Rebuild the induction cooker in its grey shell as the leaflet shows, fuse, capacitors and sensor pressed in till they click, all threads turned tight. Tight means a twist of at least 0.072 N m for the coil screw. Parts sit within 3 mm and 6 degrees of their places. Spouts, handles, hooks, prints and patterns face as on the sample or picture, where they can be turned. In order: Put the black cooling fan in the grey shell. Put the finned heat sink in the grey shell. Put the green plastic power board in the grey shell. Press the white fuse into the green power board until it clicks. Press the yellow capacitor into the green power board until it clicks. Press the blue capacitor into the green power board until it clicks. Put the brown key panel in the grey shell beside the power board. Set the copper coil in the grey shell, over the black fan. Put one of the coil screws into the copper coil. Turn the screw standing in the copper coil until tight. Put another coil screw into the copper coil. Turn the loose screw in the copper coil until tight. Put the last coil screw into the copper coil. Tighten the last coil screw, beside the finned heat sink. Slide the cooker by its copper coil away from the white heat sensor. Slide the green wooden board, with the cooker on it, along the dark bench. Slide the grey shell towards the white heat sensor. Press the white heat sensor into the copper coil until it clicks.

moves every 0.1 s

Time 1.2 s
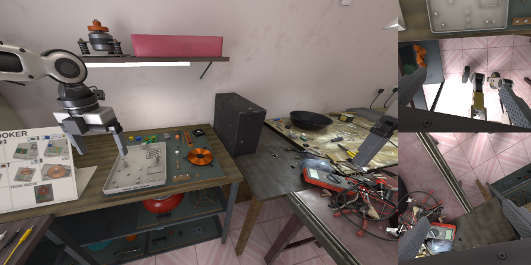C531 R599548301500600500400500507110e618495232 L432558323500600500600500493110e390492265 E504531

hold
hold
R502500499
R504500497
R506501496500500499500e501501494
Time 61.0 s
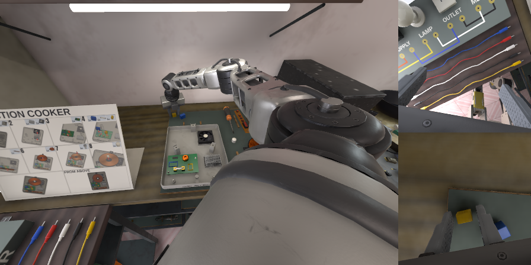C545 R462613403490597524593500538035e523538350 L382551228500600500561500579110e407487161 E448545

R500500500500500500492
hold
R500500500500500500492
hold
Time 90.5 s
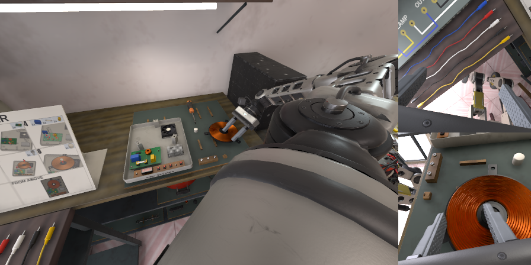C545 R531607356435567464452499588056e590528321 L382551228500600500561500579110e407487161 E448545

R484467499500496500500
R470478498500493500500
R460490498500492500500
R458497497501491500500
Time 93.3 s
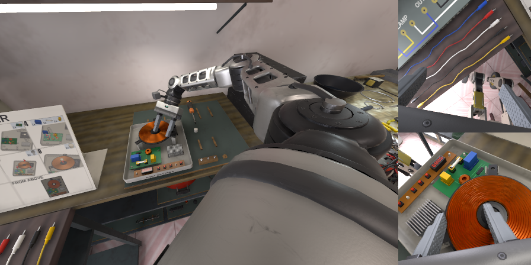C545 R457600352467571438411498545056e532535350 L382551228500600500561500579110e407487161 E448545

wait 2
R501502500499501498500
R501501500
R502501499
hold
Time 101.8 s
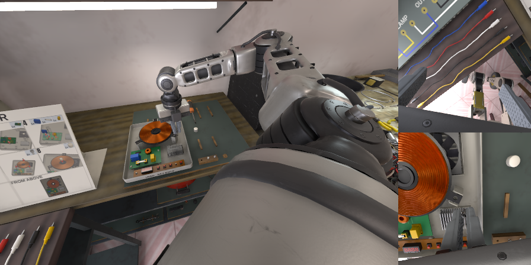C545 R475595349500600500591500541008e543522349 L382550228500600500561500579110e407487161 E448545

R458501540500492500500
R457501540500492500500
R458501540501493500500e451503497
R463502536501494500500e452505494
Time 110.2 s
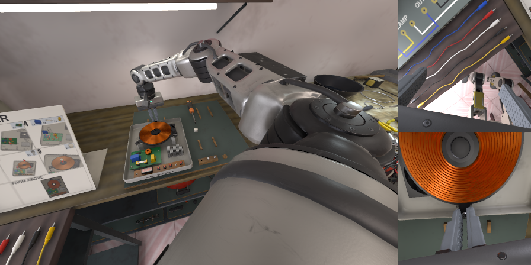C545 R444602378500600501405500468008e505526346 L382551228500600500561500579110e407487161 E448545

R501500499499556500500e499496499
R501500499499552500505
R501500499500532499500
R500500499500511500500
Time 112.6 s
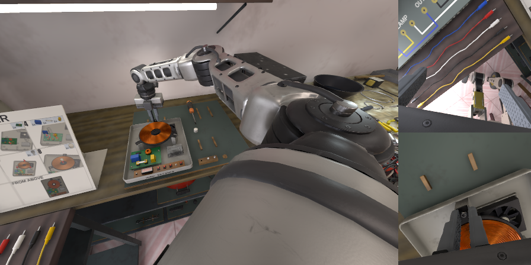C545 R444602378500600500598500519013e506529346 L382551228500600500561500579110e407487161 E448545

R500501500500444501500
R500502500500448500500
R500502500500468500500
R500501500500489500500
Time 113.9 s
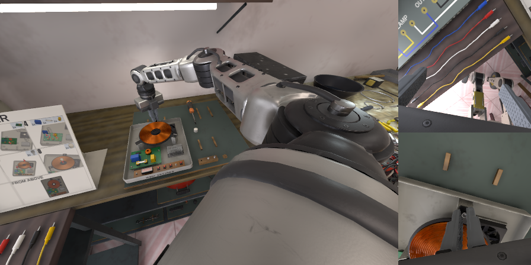C545 R444602378500600500574500567008e506531346 L382551228500600500561500579110e407487161 E448545

R500500500500544500500
R500500500500554500500
R500500500500556500500e499497500
R500500500500556500500
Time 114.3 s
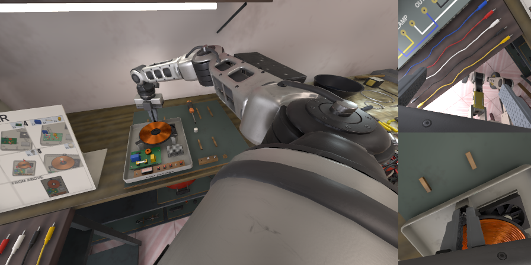C545 R444602378500600500600500493008e506529346 L382551228500600500561500579110e407487161 E448545

R501500500500555500500
R501500500500555500500
R501500500500556499500e499496499
R501500500500556499500
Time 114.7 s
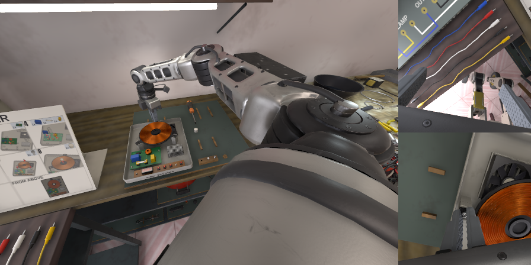C545 R444603378500600500561500421008e506529346 L382551228500600500561500579110e407487161 E448545

R501500500500556500500
R502500500500556500500e500497500 Le500501500
R502500500500556499500
R502500499500555499500
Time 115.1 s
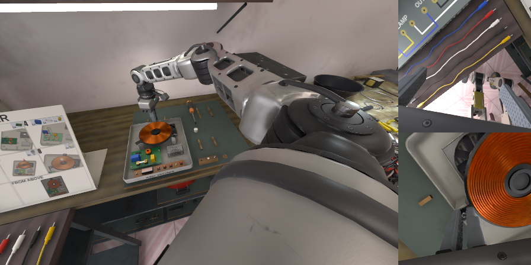C545 R444603378500600500481500402008e506528346 L382551228500600500561500579110e407487161 E448545

R502500499499555499500e498496499 Le500500500
R502500499499556499500
R502500499500556499500
R502500499500556499500
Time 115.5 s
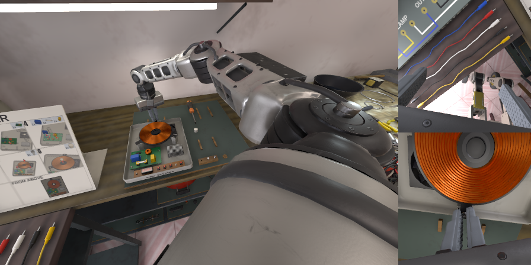C545 R444603378500600500414500449008e505527346 L382551228500600500561500579110e407487161 E448545

R501500498499555500500e498495499
R501500498499555500500
R501500498500552499505
R501500498500532499500
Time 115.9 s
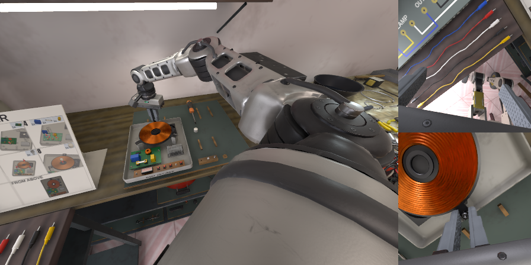C545 R444602378500600500403500524013e504525346 L382551228500600500561500579110e407487161 E448545

R500499499500511500500
hold
R500500500499496500500
R500499500499477500500
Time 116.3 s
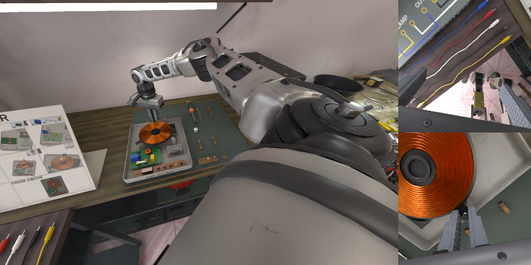C545 R444602378500600500402500521013e504525346 L382551228500600500561500579110e407487161 E448545

R500498500500456500500e501499500
R500498500500446500500
R500499500500444500500
R500500500500444500500e503502500
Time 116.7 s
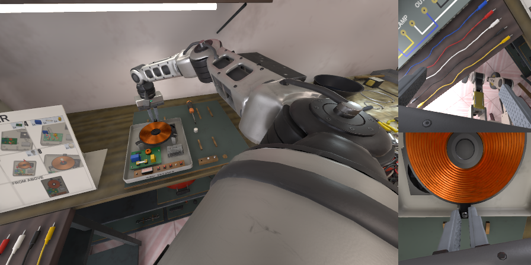C545 R444602378500600500417500444013e505526346 L382551228500600500561500579110e407487161 E448545

R500500500500444500500
R500500500500444500500
R500500500500445500500e501500499
R500500500500445500500
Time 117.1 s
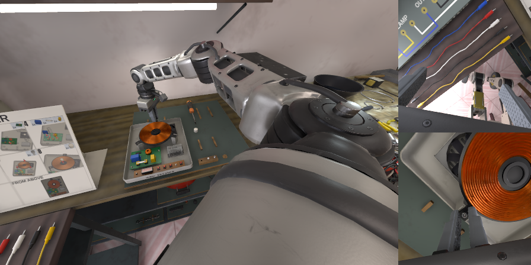C545 R444602378500600500487500401013e505527346 L382551228500600500561500579110e407487161 E448545

R500500500500444500500
R500501500500444500500
R500500500500444500500e500501501
R500500500500445500500
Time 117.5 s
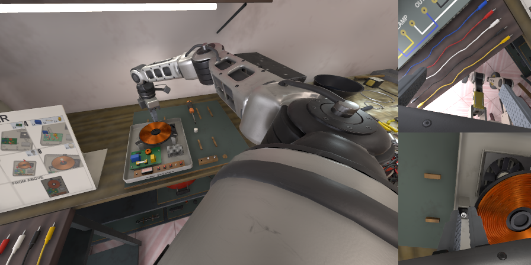C545 R444602378500600500566500425013e506528346 L382551228500600500561500579110e407487161 E448545

R500500500500445500500
R500501500500444500500e501501500
R500500500500444500500
R500500500500444500500
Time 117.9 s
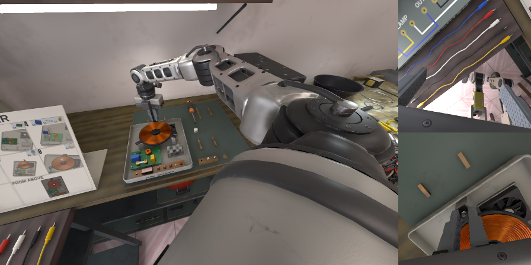C545 R444602378500600500600500499013e506529346 L382551228500600500561500579110e407487161 E448545

R500501500499445500500
R500502501500445500500e499501500
R500502500500448500500
R500501500500467500500
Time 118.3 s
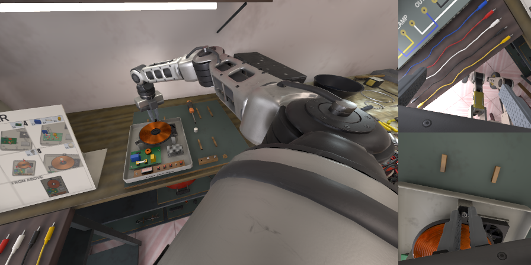C545 R444602378500600500572500569013e506530346 L382551228500600500561500579110e407487161 E448545

hold
R500500500
hold
R500500500500500500497
hold
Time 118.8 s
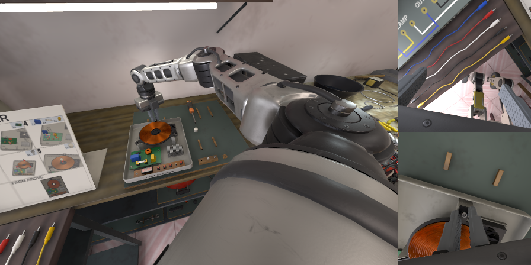C545 R444602378500600500569500572010e506530346 L382551228500600500561500579110e407487161 E448545

R500500500500500500497
hold
R500500500500504500500
R500500500500524500500
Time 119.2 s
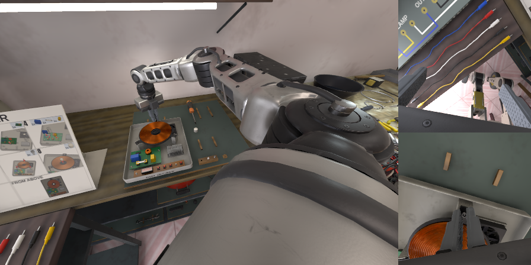C545 R444602378500600500571500570008e506530346 L382551228500600500561500579110e407487161 E448545

R500500500500544500500e499498500
R500500500500553500500
R500500500500556500500
R500500500500556500500e499497500
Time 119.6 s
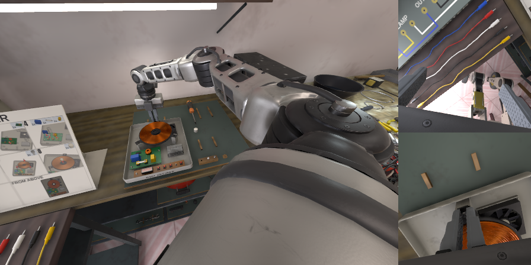C545 R444602378500600500600500504008e506530346 L382551228500600500561500579110e407487161 E448545

R501500500500556500500
R501500500500556500500
R501500500500556499500e499496499
R501500500500555499500
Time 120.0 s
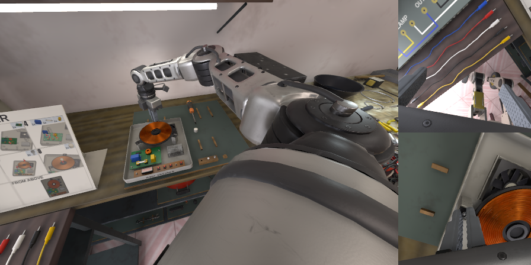C545 R444603378500600500576500435008e506529346 L382551228500600500561500579110e407487161 E448545

R501500500500555499500
R501500500500556500500e500496500
R502500499500556500500
R502500499500556499500
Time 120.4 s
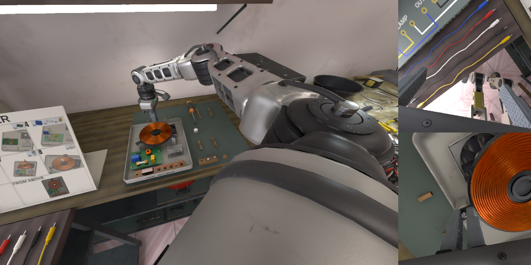C545 R444603378499600500492500400008e506528346 L382552228500600500561500579110e407487161 E448545

R502500499499555499500
R502500499499555499500e498496499 Le501500500
R501500499500556499500
R501500498500556499500
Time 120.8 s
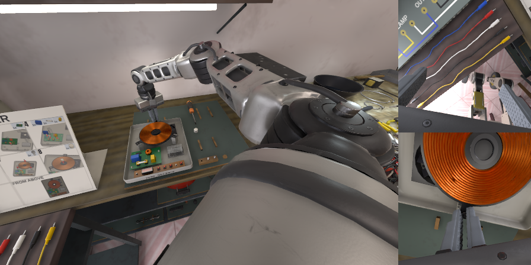C545 R444603379500600500420500440008e505527346 L382552228500600500561500579110e407487161 E448545

R501500498499555500500e500496499
R501500498499555500500
R501500498500552499505
R501500498500532499500
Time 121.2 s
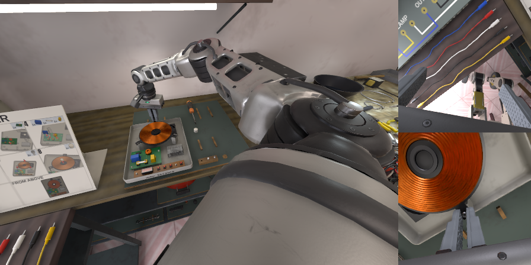C545 R444603378500600500402500518013e504526346 L382551228500600500561500579110e407487161 E448545

R500500498499511500500
hold
R500500500500496500500
R500498500500476500500
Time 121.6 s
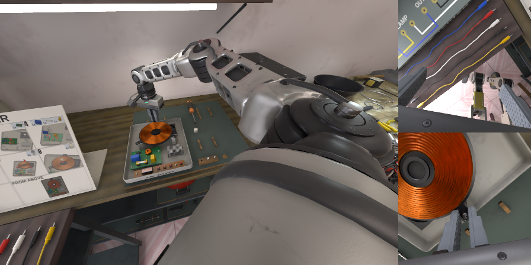C545 R444603378500600500404500527013e504526346 L382551228500600500561500579110e407486161 E448545

R500497500500456500500e501499500
R500498500500447500500
R500499500500444500500
R501500500500444500500e502500500
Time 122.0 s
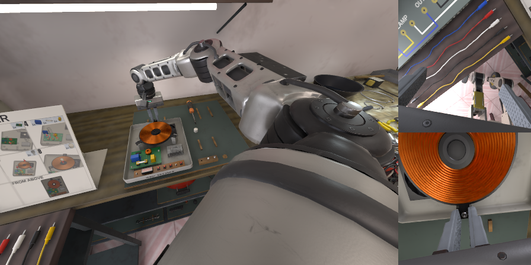C545 R444602378500600500412500453013e505526346 L382551228500600500561500579110e407486161 E448545

R500500500500444500500
R499499500500444500500
R500501500500445500500
R500500501500445500500e500502499
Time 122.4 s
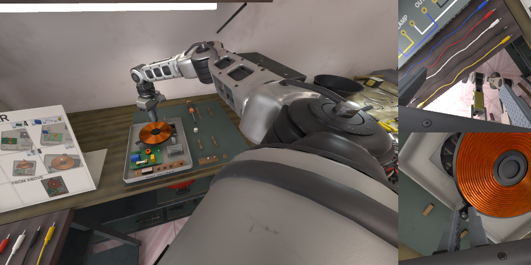C545 R444602378500600500476500403013e506527346 L382551228500600500561500579110e407486161 E448545

R500500500500444500500
R500500500500444500500
R500501500500444500500e500500501
R500500500500445500500
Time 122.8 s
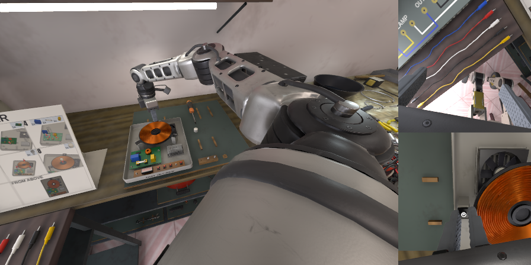C545 R444602378500600500557500418013e506528346 L382551228500600500561500579110e407486161 E448545

R500500500500445500500
R500501500500444500500
R500500501500444500500e499500500
R500500500500444500500
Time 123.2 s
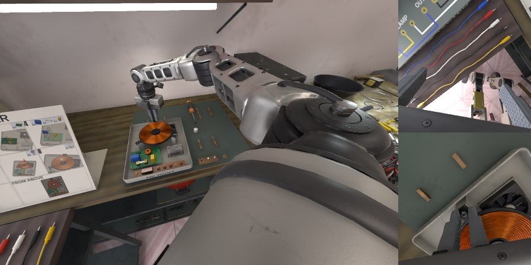C545 R444602378500600500599500488013e506529346 L382551228500600500561500579110e407486161 E448545

R500500500500444500500
R501502500500445500500
R500503500500449500500e500502500
R500502500500468500500
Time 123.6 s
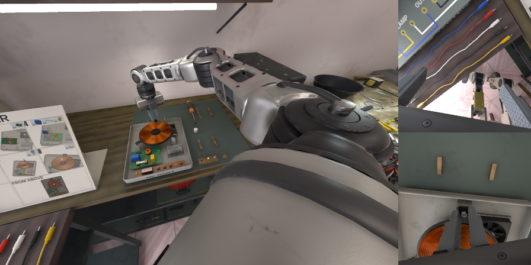C545 R444603378500600500576500565013e506530346 L382551228500600500561500579110e407486161 E448545

R499500500500488500500
R500500500
hold
R500500500500501500497
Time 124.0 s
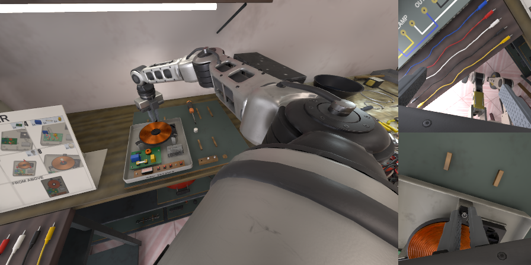C545 R444603378500600500569500572013e506530346 L382551228500600500561500579110e407487161 E448545

hold
R500500500500500500497
hold
R500500500500504500500
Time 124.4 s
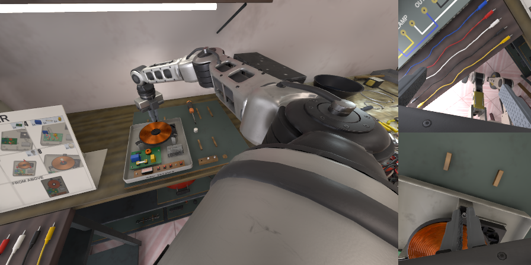C545 R444603378500600500569500572008e506530346 L382551228500600500561500579110e407487161 E448545

R500500500500524500500
R500500500500544500500
R500500500500553500500e498497500
R500500500500555500500
